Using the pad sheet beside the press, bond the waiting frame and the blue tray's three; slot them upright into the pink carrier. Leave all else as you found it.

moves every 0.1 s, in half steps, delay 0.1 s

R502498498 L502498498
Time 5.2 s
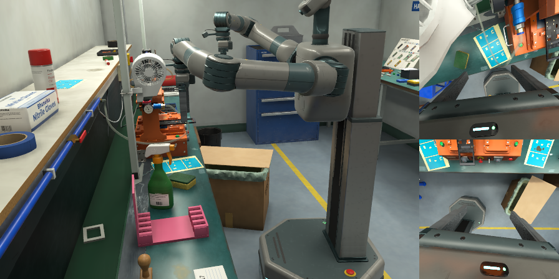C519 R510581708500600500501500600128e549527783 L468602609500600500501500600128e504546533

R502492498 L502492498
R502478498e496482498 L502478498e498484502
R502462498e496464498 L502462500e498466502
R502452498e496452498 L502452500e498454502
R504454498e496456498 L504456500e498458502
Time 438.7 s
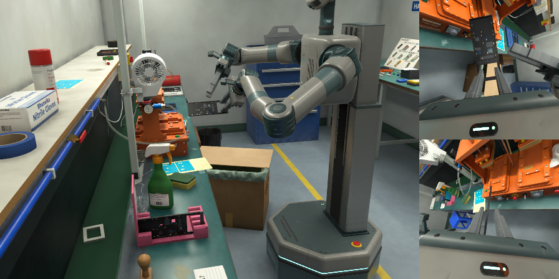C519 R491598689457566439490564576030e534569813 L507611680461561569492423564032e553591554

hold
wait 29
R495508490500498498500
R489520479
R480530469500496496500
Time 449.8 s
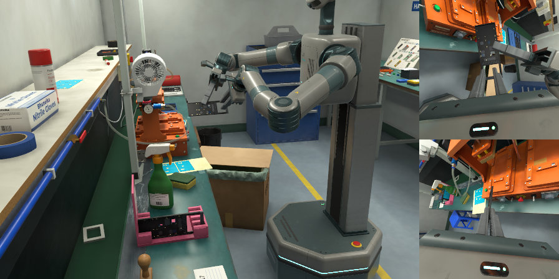C519 R485608680461567437490565575005e528576805 L506607671462565566490426567022e556584548

L461524394458500475504
L461526394456500473500
L461526392454500473500
R507498489506500502500 L463526392454498473500
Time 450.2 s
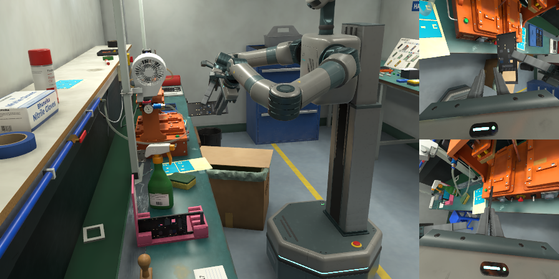C519 R484608680461567437490565575005e528576805 L500610654471581550482444581026e555572545

R512500473516500503500 L463524392454498473504
R521502450528500506500 L461528390454498473500
R529506432539500507500e419460373 L455532391454500475500
R533504422545502509500 L447542395456500477500e459472543
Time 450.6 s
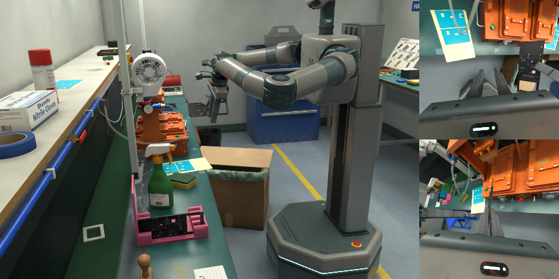C519 R486608677460570441490560579005e524575799 L494615637484595528474469591030e550565548

R535502417549502509500 L439554404460500479500
R537500417551502509500 L432566418469498482500
R539502417551502509500 L430578439477498488500
R538504413551500509500 L425586459485500493500
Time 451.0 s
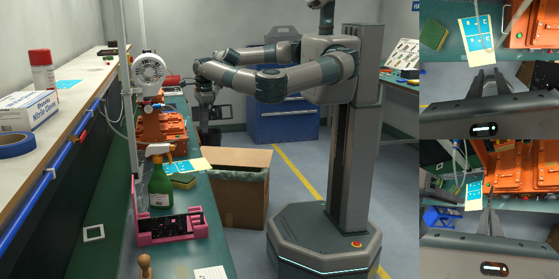C519 R491610664456581461488538592005e511566773 L484623622497600507472492596030e544562555

R538506409549500509500 L424592475
R537512401547498509500 L425594485
R535520391543494507500e509468301 L425596489496500502500
R532534384536492506500e521486312 L433588494
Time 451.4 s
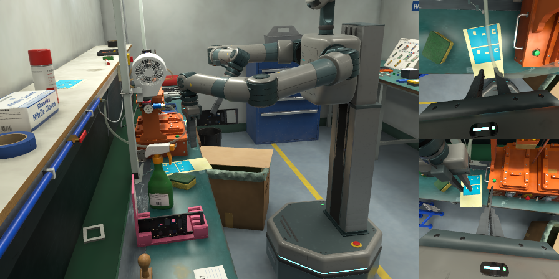C519 R496611649453587485487511599005e505558741 L472637616502600501472499596030e539568563

R526546378526488502500e529502336 L444572496
R522558376516486501500 L462552497
R516566375508484497500
R506570381502484496500
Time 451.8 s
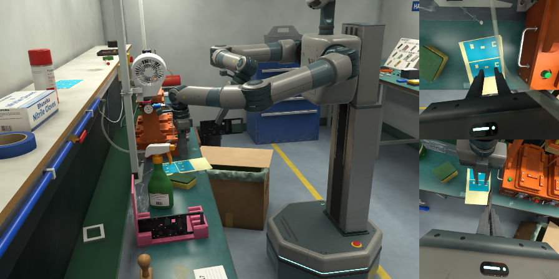C519 R500618630452588498482492598005e509556713 L462649615499600501473499596030e535574571

R495570390500484494500
R478564413500486494500
R462554438498490494500e519530461
R449544461498496494500
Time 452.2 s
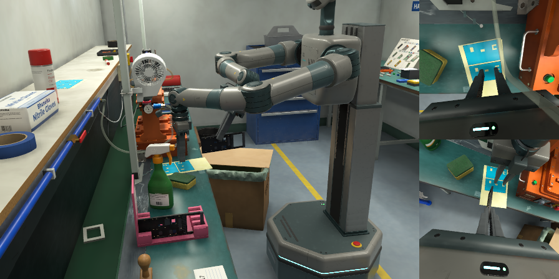C519 R500629612455589496474491596005e514563697 L461650615497600500473499596030e535575571

R446536476498498496500
R457524487
R474514494
hold
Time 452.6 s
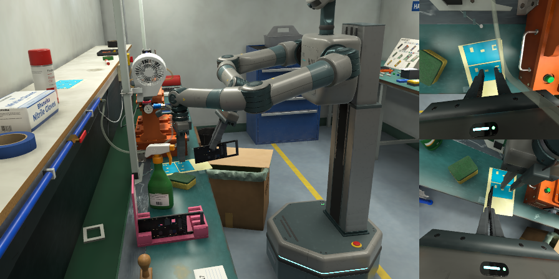C519 R493635606457590495472492596005e516566694 L461650615497600500473499596030e535574571

hold
hold
hold
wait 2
R500498504
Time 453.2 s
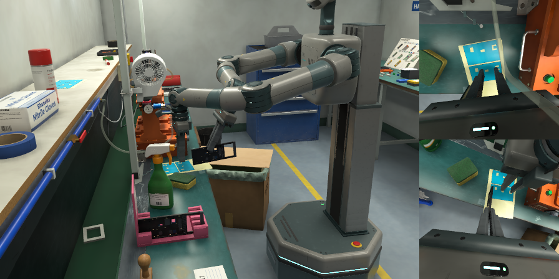C519 R491636606457590495472492596005e516567694 L461650615497600500473499596030e535574571

hold
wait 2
R500500502500500498500 L502504500
R504506500502502498500 L502518500501494490500
R506514500502504496500 L504532500501492488500
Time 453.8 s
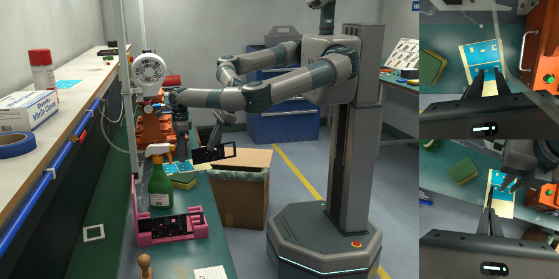C519 R491636606457590495472492596005e516567694 L461650615497600500473499596030e535574571

R510520497502506496500 L504538500
R510522497502506496500 L504536500499494488500
L504532500
R504508500500504498500 L504526500499496492500
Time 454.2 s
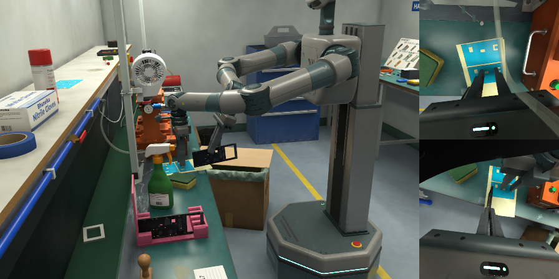C519 R492639605459591497474491596005e517569692 L461655615500600500471499596030e535577573

hold
L504518500
hold
hold
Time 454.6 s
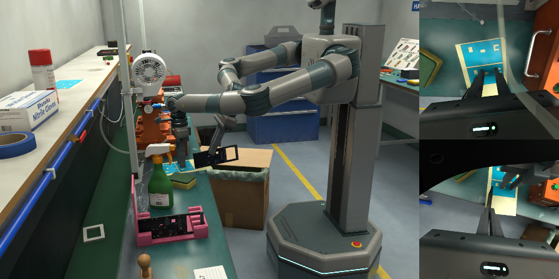C519 R493640605460592498475492597005e518570691 L461657615500600500470500595030e535578574

hold
hold
R498504500498498500500
R496510498498496500500
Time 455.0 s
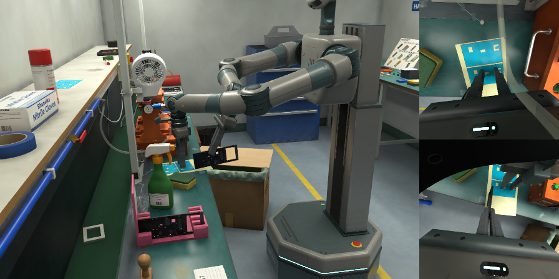C519 R492640605460592498476492597005e518570691 L461657615500600500470500595030e535578574

R494514498
R496512500498498500500
hold
hold
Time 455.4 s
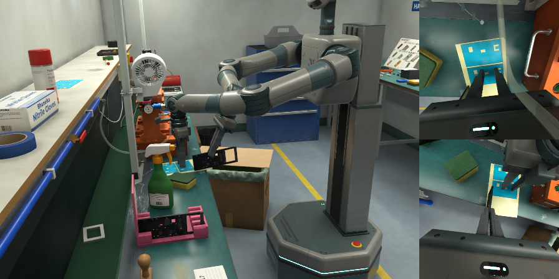C519 R492642605459591496474493596005e518571692 L461657615500600500470500595030e534578574

R498504502
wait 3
R498502506
R497502510
R497502512504500500500
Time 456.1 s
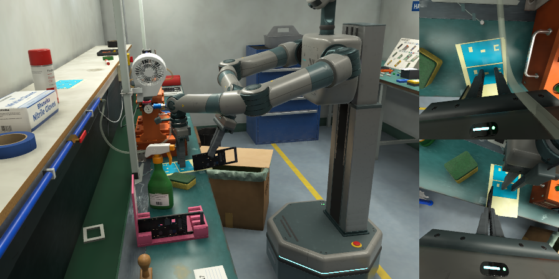C519 R492642605459591495474493596005e518571692 L461657615500600500470500595030e534578574

R497500514506500500500
R497500512508500501500
R497500512510500501500
R497500510510500501500
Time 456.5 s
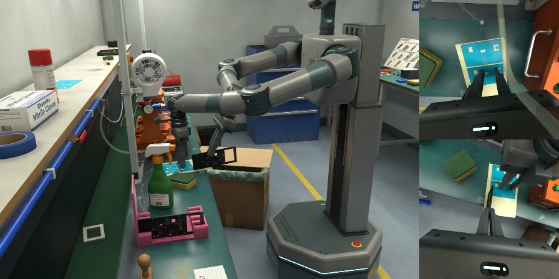C519 R491642606459591497474491596005e517571693 L461657615500600500470500595030e534578574

R497500510508500501500
R497496508
R496492506
R494490504
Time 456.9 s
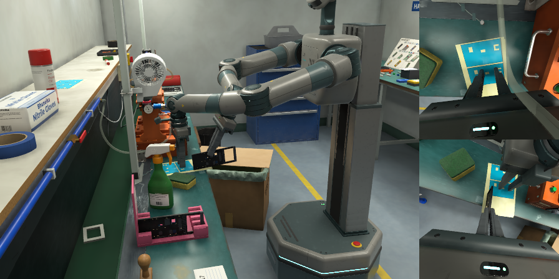C519 R491642607458591500473487595005e518570692 L461657615500600500470500595030e534578574

R490488503
R488488503
R488488501
R488490501
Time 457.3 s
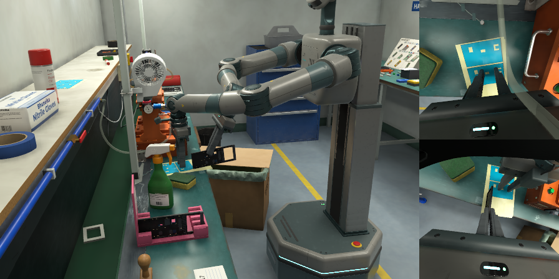C519 R490641607458591500472487595005e518569692 L461657615500600500470500595030e534578574

R488490501
hold
hold
hold
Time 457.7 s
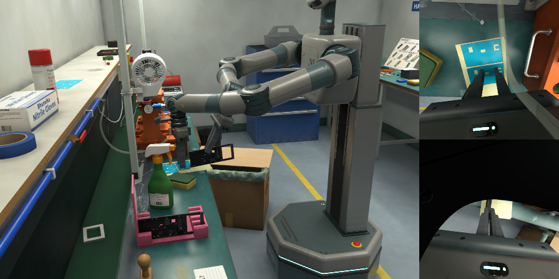C519 R488639607458591501474486595005e518569691 L461657615500600500470500595030e534578574

hold
hold
hold
R500500500
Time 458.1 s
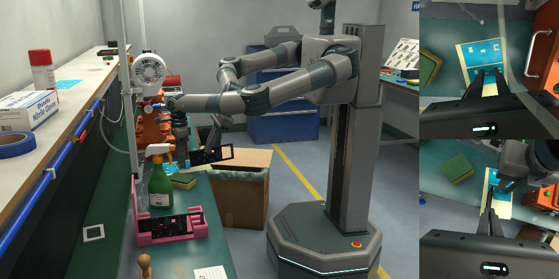C519 R488639607458591501474486595005e518568691 L461657615500600500470500595030e534578574

hold
hold
R504502494500502500500e507496485
R507502487500504502500
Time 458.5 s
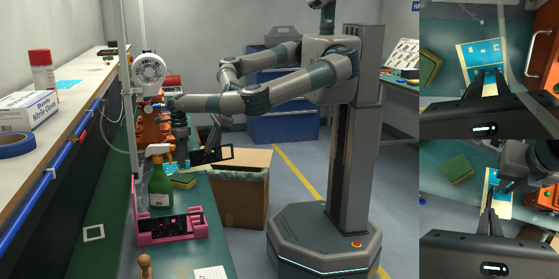C519 R488639607458591501473486595005e518569691 L461657615500600500470500595030e534578574

R507504483
R503506486
R499506492 Le491496515
R498504496498500500500 Le487484515
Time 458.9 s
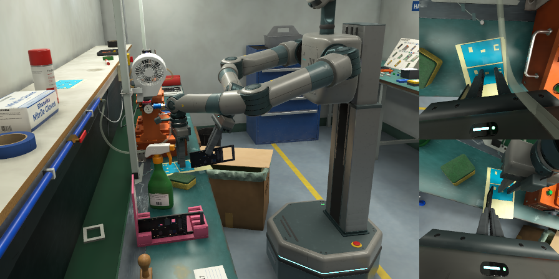C519 R489640605457590502475486596005e520568688 L461657615500600500470500595030e534578574

L504518502e487478515
R498502500 L504512500e487482515
R496506496 L502500500502496494500e489492515
R493508492 L502488494500494494503
